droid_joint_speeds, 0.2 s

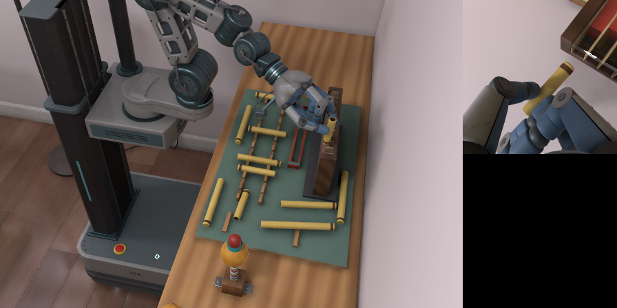R joints 8 -1 -27 146 22 -4 -75, 602 -196 1091, 79 -48 -38, 54 84 6, 12, tips 0 -12 158, -23 0 95, 0 19 158, 17 0 123. Torso joints 535. Base. Camera 552 -1054 1877, -14 67 -73, 98 21 1

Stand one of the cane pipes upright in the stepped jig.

[-0.50, 1.24, 0.15, 0.01, -0.70, -0.38, -0.42, 1.00, 0.000, 0.000, 0.000, 0.000, 0.000, 0.000, 0.000, 0.000, 0.000, 0.000, 0.000, 0.000, 0.002, 0.000, 0.000, 0.00]
